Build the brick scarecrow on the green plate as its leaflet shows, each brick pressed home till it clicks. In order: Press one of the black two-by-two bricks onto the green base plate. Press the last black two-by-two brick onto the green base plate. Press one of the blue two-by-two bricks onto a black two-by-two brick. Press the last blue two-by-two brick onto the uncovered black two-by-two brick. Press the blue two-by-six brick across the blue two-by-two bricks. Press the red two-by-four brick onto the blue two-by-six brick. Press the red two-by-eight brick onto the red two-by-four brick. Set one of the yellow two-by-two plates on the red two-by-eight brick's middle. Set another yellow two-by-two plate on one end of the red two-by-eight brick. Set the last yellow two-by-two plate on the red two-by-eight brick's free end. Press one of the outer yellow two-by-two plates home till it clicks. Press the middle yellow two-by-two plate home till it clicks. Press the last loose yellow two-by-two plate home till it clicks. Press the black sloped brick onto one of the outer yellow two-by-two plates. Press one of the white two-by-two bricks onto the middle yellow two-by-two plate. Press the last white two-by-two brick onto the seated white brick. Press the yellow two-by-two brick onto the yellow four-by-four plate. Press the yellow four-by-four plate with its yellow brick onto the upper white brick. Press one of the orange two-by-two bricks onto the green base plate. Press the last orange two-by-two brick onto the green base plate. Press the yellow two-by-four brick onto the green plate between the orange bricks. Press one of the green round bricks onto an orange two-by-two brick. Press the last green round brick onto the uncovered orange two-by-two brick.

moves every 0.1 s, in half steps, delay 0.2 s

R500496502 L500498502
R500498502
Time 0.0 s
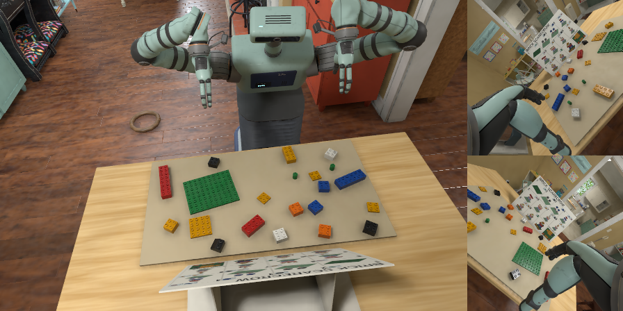C548 R471640439500600500503500400080t513490603i518589604m503590605e412630495 L570639445500600500497500600080t513510603i518411604m503410605e634628487

hold
R500498502e500494500 L500498502e502498498
Re498488504 Le504496500
Re498484506 L500498504e504494500
R500500502e498484504 Le504494500
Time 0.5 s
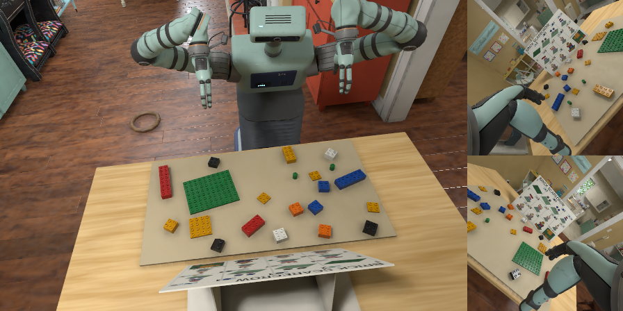C548 R471641439500600501503501400080t513490603i518589604m503590605e411630495 L570640445500600500497500600080t513510603i518411604m503410605e634628487

Re498480506 Le504490504
Re498478508 Le504486504
Re496474508 Le506486504
Re496470510 Le506482506
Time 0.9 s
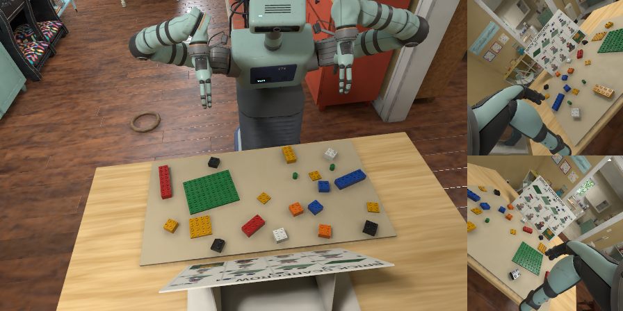C548 R471641439500600500503500400080t513490603i518589604m503590605e411626497 L570640445500600500497500600080t513510603i518411604m503410605e635625489

Re499466512 L500500502e506480508
Re499466512 Le504482508
R500500500e498464510 Le504480508
Re498460510 Le504476508
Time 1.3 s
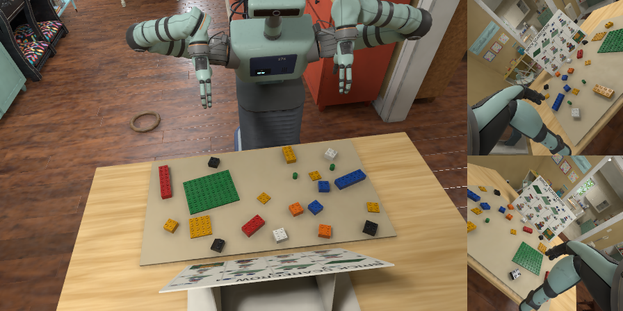C548 R471641439500600501503501400080t513490603i518589604m503590605e409619500 L570640445500600500497500600080t513510603i518411604m503410605e637620491

Re501456512 Le504474510
Re502458508 Le504476508
Re502458506 Le502476508
Re502454506 Le502474510
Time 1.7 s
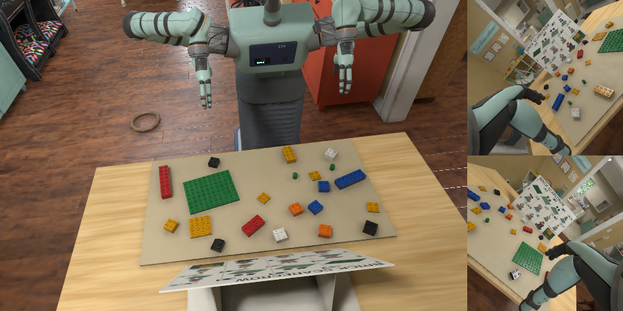C548 R471641439500600501503501400080t513490603i518589604m503590605e409610504 L570640445500600500497500600080t513510603i518411604m503410605e638614494

Re504456506 Le502474508
Re504458504 Le500476508
Re506460500 Le500478506
R502496502e506458500 Le500476508
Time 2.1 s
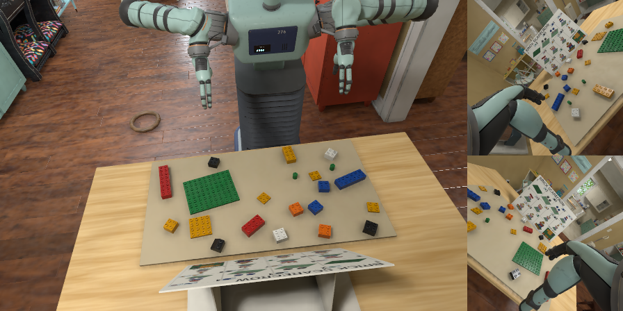C548 R471641439500600501503501400080t513490603i518589604m503590605e409600506 L570640445500600500497500600080t513510603i518411604m503410605e639608496

Re506460500 Le498476508
Re506464498 Le498480506
Re506464498 Le498480506
Re508462498 L500496502e498478506
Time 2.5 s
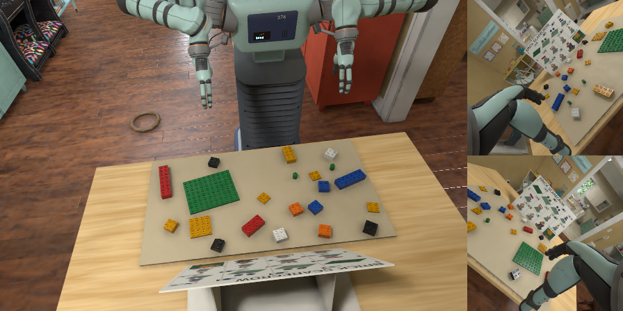C548 R471641439500600501503501400080t513490603i518589604m503590605e410591507 L570640445500600500497500600080t513510603i518411604m503410605e639602498

Re508468496 Le498482506
Re506472496 Le498482506
R500496502e508470496 Le496482506
Re508472496 L502496504e496482506
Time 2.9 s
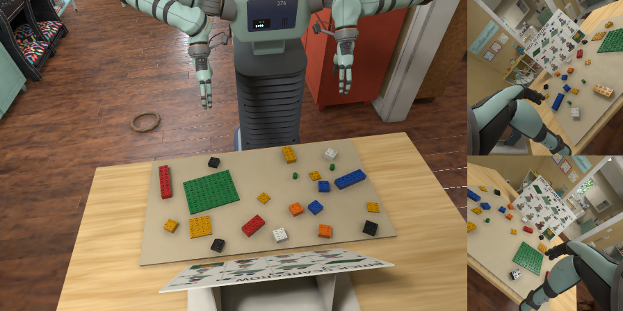C548 R471641439500600501503501400080t513490603i518589604m503590605e411583507 L570640445500600500497500600080t513510603i518411604m503410605e638597500

Re508476496 Le496484506
R500496504e506480494 Le496488502
Re506476494 Le494486504
R500496502e510472493 L500496502e494482504
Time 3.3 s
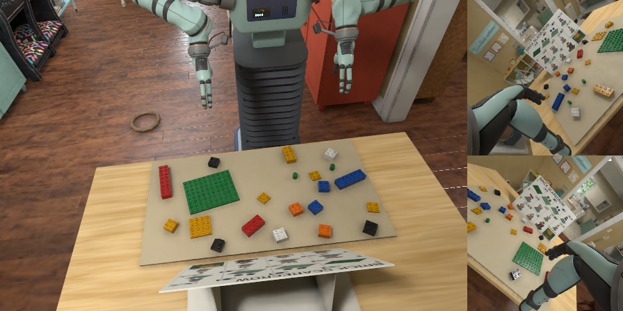C548 R471641439500600501503501400080t513490603i518589604m503590605e413577506 L571640445500600500497500600080t513510603i518411604m503410605e638593501

R500496502e508478494 Le494484502
Re506486494 Le496490502
Re504488496 Le496492502
R500496502 L500496502
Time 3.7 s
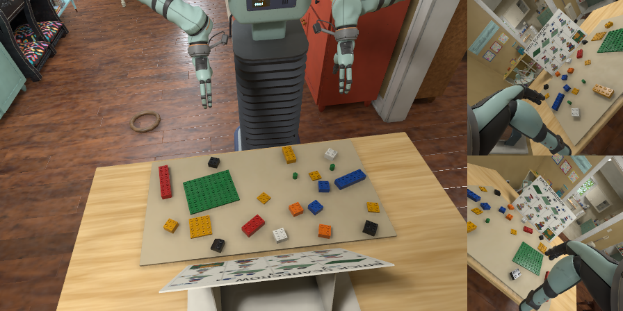C548 R471641439500600501503501400080t513490603i518589604m503590605e414571505 L570640445500600500497500600080t513510603i518411604m503410605e637589502

Re504494498 Le498494502
hold
R500492502e504492498 L500492502e498494500
hold
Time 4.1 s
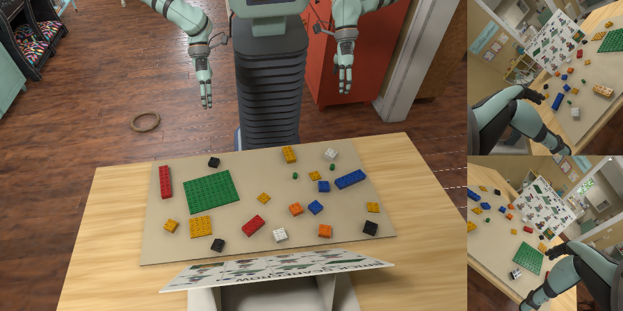C548 R471641439500600501503501400080t513490603i518589604m503590605e415569505 L570640445500600500497500600080t513510603i518411604m503410605e636587503

L500494502
hold
hold
hold
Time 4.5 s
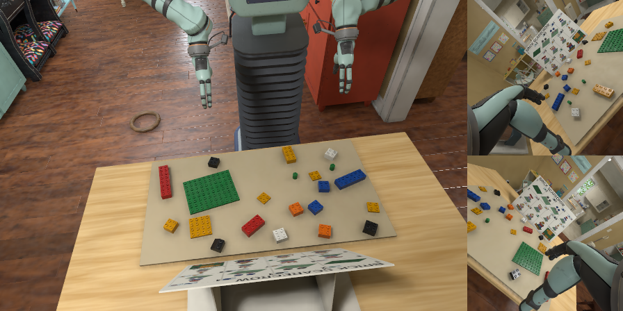C548 R471641439500600501503501400080t513490603i518589604m503590605e415568505 L570640445500600500497500600080t513510603i518411604m503410605e636586503

B503498500
B511495501
B521491503
B530486504
B539482505
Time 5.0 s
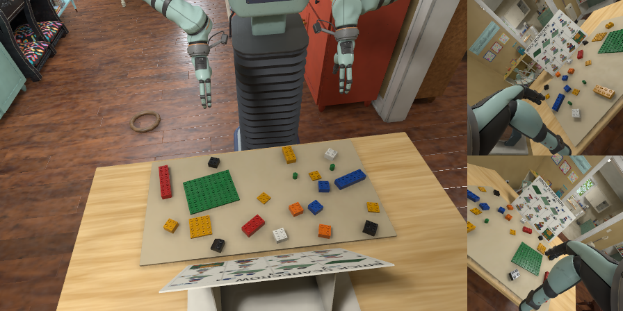C548 R470640438500600500503500400080t513490603i518589604m503590605e414568502 L570639445500600500497500600080t513510603i518411604m503410605e635586501

B546480506
B552477507
B556475507
B558474507
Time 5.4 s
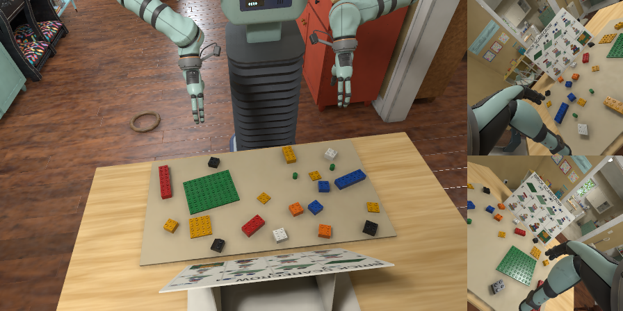C548 R466640422500600500504500400080t513490603i518589604m503590605e408568484 L566640430500600500495500600080t513510603i518411604m503410605e630587485

B559474507
B559474507
B555475507
B550477507
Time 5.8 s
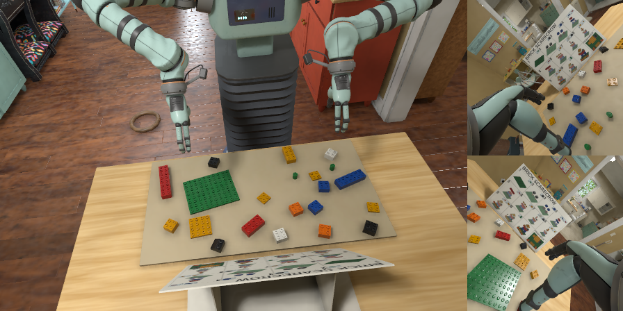C548 R458641391500600501507501400080t513490603i518589604m503590605e400568455 L557640402500600500493500600080t513510603i518411604m503410605e621586462

B545480506
B537483504
B528487503
B519492503
